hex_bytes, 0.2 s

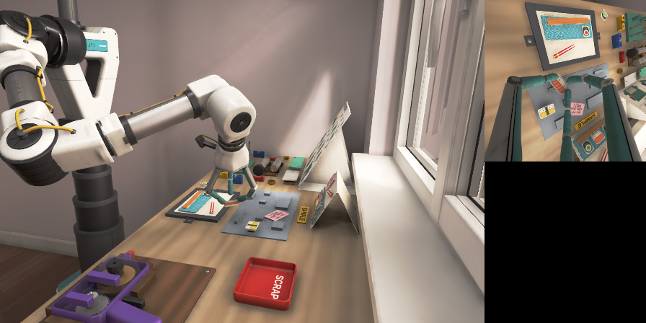R -32 325 821, -4 84 54, 83 -28 48, 27, tips 0 -24 199, 10 6 196, -17 17 199. Base. Camera 395, 0 27 96, 100 1 0

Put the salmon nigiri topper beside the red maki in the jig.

9DA7E2945A0091149CE838007D080D83A8218147BF823813800800800
